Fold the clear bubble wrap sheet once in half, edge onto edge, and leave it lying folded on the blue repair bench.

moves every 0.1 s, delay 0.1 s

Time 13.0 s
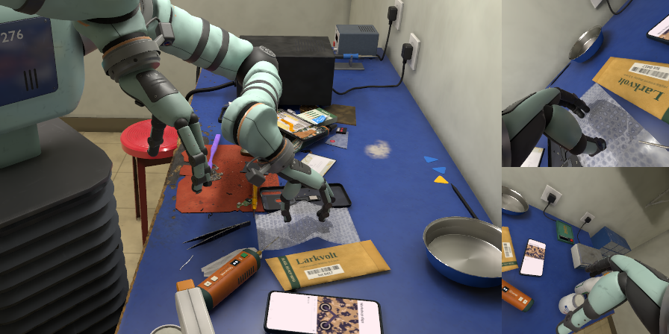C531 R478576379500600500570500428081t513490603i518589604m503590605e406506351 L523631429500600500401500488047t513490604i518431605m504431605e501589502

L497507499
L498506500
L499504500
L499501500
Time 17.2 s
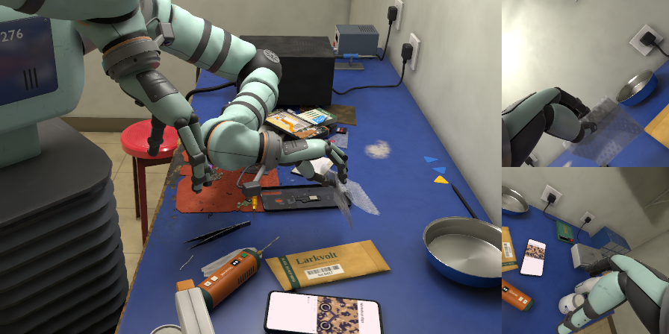C531 R478576379500600500570500428081t513490603i518589604m503590605e406506351 L535613430562578509423563488001t514465603i519451605m503452604e502589497

L498503499501500499500
L498508499501500498500
L495509499e495510498
L491509499e491515499
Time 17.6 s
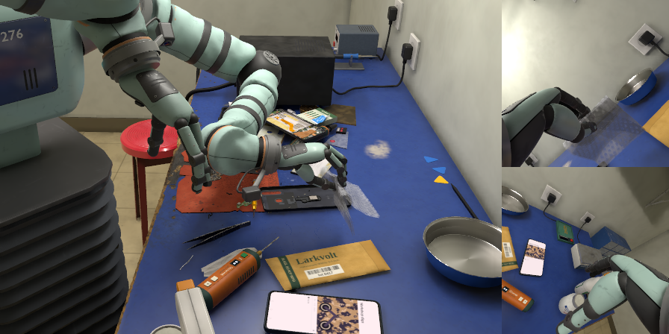C531 R478576379500600500570500428081t513490603i518589604m503590605e407506351 L535615430564577510424564489001t514465603i519451605m503452604e502590497

L487508499e489518499
L484507498499500502500e487519498
L483508497499500503500e485520498
L483509498500500504500e484519498
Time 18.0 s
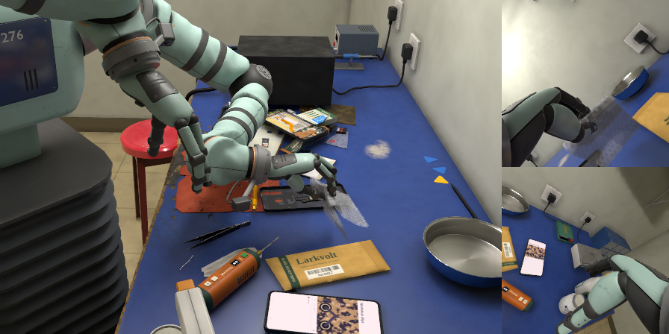C531 R478576379500600500570500428081t513490603i518589604m503590605e406506351 L530620429563578509423563489001t514465603i519451605m503452604e497598497

L483510498500500504500e484518498
L484510498499500504500e484517498
L485511498499500504500e484516499
L486511498499500504500e484514499
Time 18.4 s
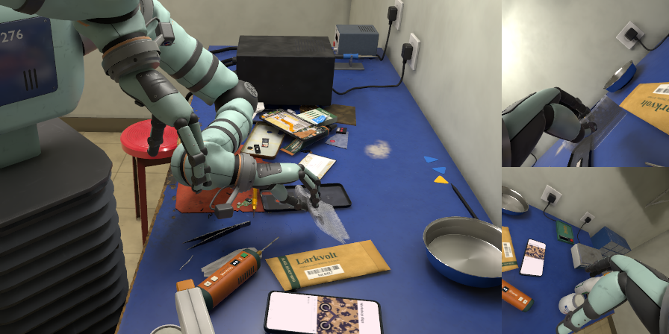C531 R478576379500600500570500428081t513490603i518589604m503590605e407506351 L523625428557581509420558488001t514465603i519451605m503452604e489606496

L487510498499500505500e485513499
L488510499500500505500e486511499
L490509499500500504500t500494497i499506497m501502499e488509499
L493506499499500504500t499502500i499501499m500499500e491506499
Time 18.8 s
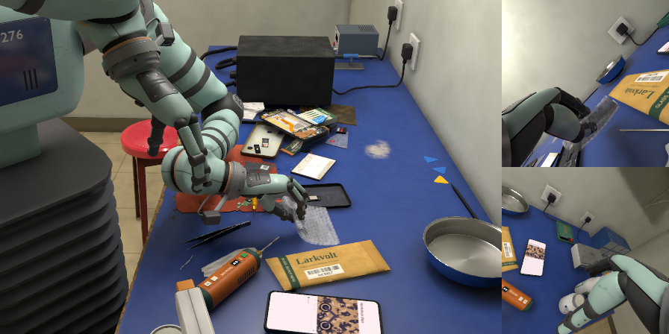C531 R478576379500600500570500428081t513490603i518589604m503590605e407506351 L518631428551585508415552488001t514465603i519451605m503452604e482612496

L494503500499500506500t499510502i499495501m500494501e494505500
L495500500499500508500m500496501
L495497499499500510500t499511501i500492501m500493501
L495495499498500511500t499503500i500498500m500498500
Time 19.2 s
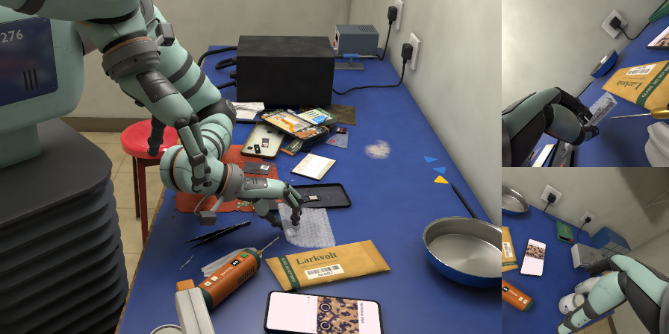C531 R478576379500600500570500428081t513490603i518589604m503590605e407506351 L515633427543590507411544487013t513473604i518448605m503447605e478615495

L494494500498500513500t500506500i500494500m500494500
L494491500498500514500t500501500i500499500m500499500
L495488499498500515500t500506500i500494500m500494500
L496487499498500515500t500502500i500499500m500499500e485511479
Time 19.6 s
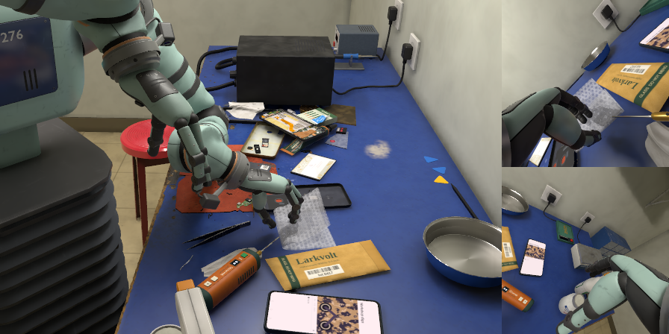C531 R478576379500600500570500428081t513490603i518589604m503590605e407506351 L513631427524597504404525486024t513479605i518442606m503442605e474618493

L497486500498500514500t500507500i500494500m500494500
L498487500498500513500t500506500i500494500m500494500
L499492500499500507500
L499498500500500500500
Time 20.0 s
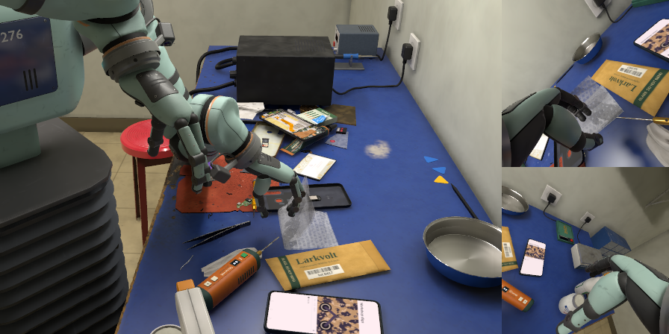C531 R478576379500600500570500428081t513490603i518589604m503590605e407506352 L511626427502600500401502485035t512485605i518437606m503437605e466623482

hold
hold
hold
hold
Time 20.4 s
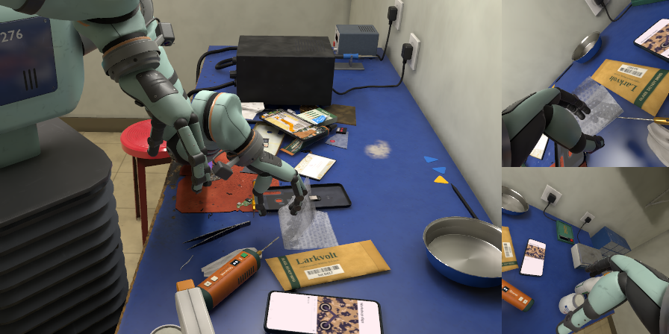C531 R478576379500600500570500428081t513490603i518589604m503590605e407506351 L511626427502600500401502486040t512487605i518434606m503434605e466623482

hold
hold
hold
hold
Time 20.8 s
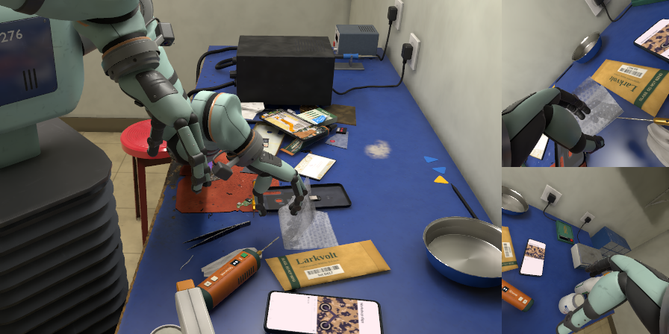C531 R478576379500600500570500428081t513490603i518589604m503590605e407506351 L511626427502600500401502485040t512487605i518434606m503434605e466623482

hold
hold
hold
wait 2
Le505498502
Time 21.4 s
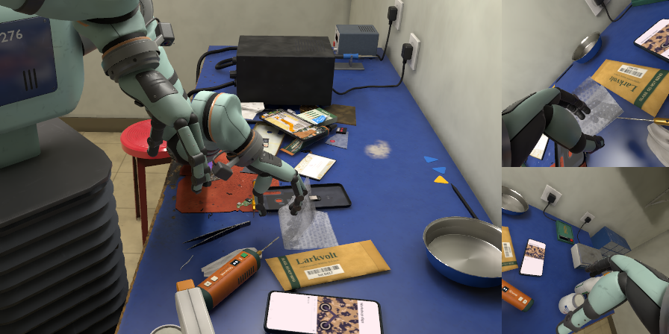C531 R478576379500600500570500428081t513490603i518589604m503590605e407506351 L511626427502600500401502485040t512487605i518434606m503434605e466623482

Le513494507
Le519490511
Le522488512
Le518490509
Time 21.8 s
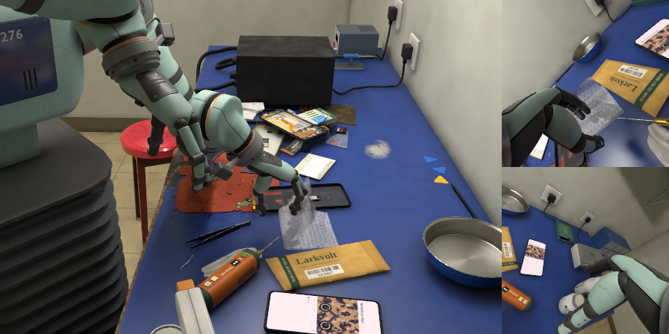C531 R478576379500600500570500428081t513490603i518589604m503590605e407506352 L511626427502600500401502485040t512487605i518434606m503434605e470621485

hold
hold
hold
R498498500 L499499500
R498495500e499496502 Le507492505
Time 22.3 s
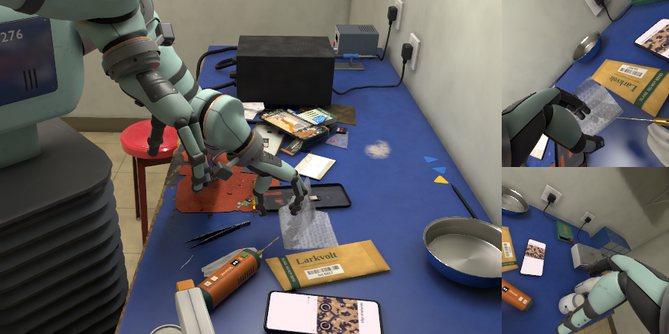C531 R478576379500600500570500428081t513490603i518589604m503590605e407506351 L511626427502600500401502485040t512487605i518434606m503434605e474619487

R498491501e498489505 L498499500e510484510
R498487501e498485507 Le512476513
R498484501e497483507 L498499501e513472513
R498482501e497481507 Le512469513
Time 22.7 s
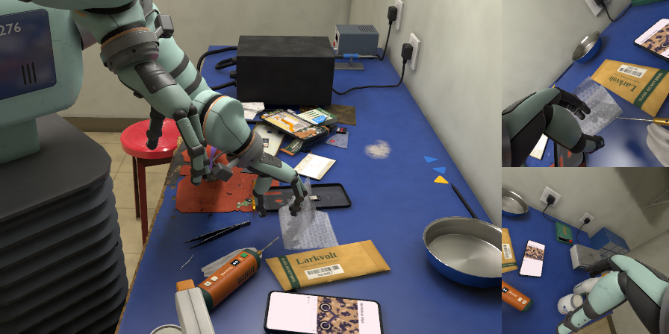C531 R478573379500600500570500428081t513490603i518589604m503590605e405501354 L511626427503600500401503485040t512487605i518434606m503434605e477613491

R498481499e497480507 L499499500e509468510
R499480499e497480507 Le506469508
R499481500e498481507 Le504471507
R499482500e498482506 Le503474505
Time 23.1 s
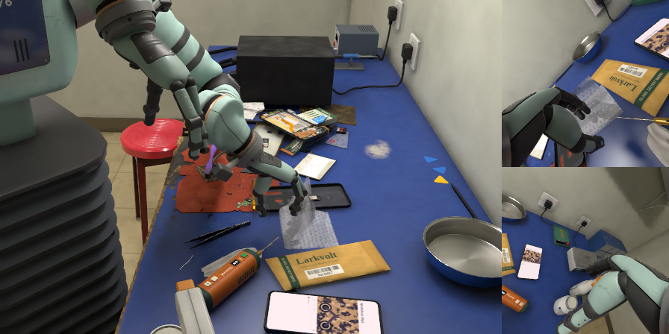C531 R478564380500600500570500428081t513490603i518589604m503590605e404492357 L511626427503600500401503485040t512487605i518434606m503434605e481600496

R499484499e498483505 L498498500e502478503
R499486499e499486505 Le501482502
R499489499e499489504 L499497500e501486501
R499492500e500493503 Le501491500
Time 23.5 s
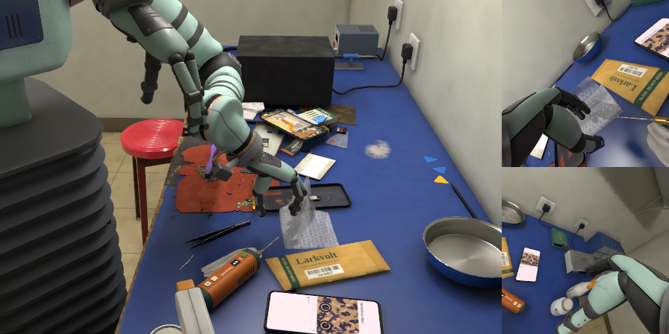C531 R478557379500600500570500428081t513490603i518589604m503590605e402484360 L511626427502600500401502485040t512487605i518434606m503434605e482590498

R498496500e500497502
hold
hold
hold
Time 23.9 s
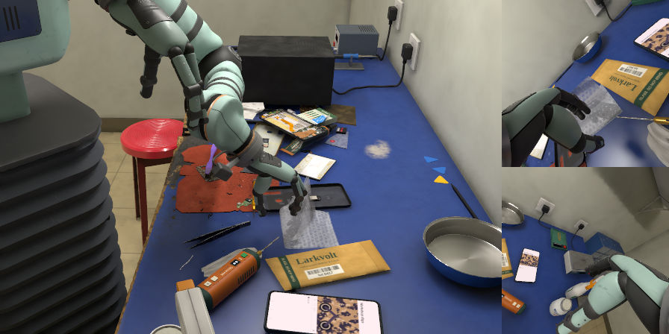C531 R478556379500600500570500428081t513490603i518589604m503590605e402482361 L511626427502600500401502485040t512487605i518434606m503434605e482588498

hold
L496499498499505506500
R499498500 L494501497499510512500
L496502496499507512500
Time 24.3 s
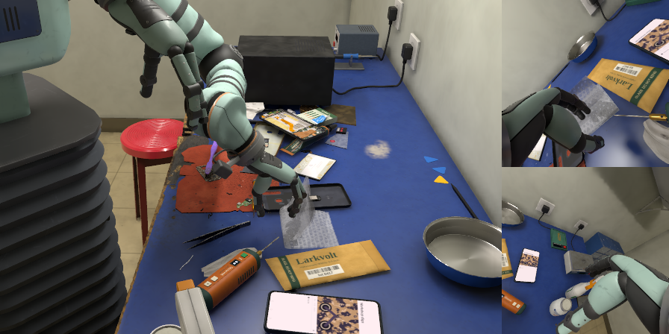C531 R478556379500600500570500428081t513490603i518589604m503590605e402482361 L510627426496600499401496491040t512487605i518434606m503434605e482587499

L498503495499502511500
L499506496500501507500
L500509499
L502510501
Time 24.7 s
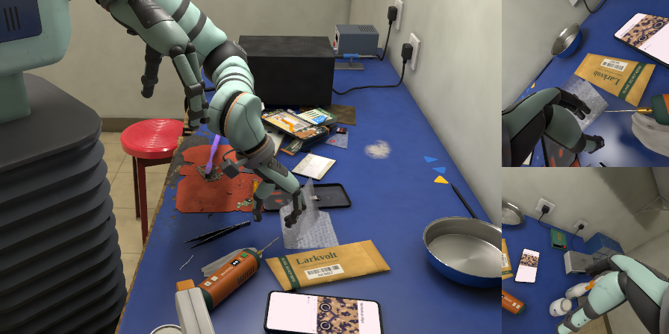C531 R478556379500600500570500428081t513490603i518589604m503590605e402482361 L510630425483598500402483495040t512487605i518434606m503434605e484585498

L502509501
L501506500
L500503500
Li500499500
